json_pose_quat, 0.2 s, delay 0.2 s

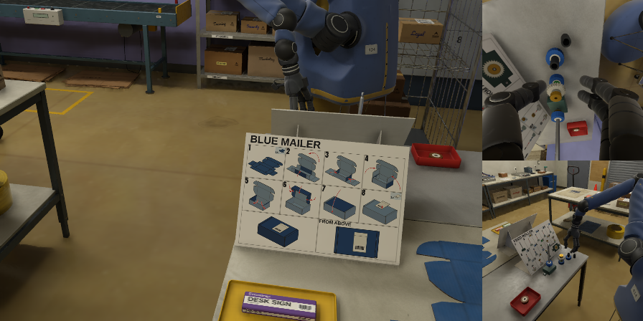R 343 -612 882, 24 21 -95, -52 85 5, 59, tips 0 -42 177, 15 40 178, -15 40 178. Base. Camera 1492 -1712 1529, -72 52 -47, 57 82 2
{"arm": {"position": [0.343, -0.612, 0.882], "rotation": [0.145, -0.261, 0.952, 0.068], "gripper": 0.059, "thumb": [0.000, -0.042, 0.177], "index": [0.015, 0.040, 0.178], "middle": [-0.015, 0.040, 0.178]}, "base": [0.000, 0.000, 0.000]}

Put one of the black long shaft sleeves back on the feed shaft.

{"arm": {"position": [0.288, -0.638, 0.839], "rotation": [0.145, -0.213, 0.965, 0.058], "gripper": 0.060}}
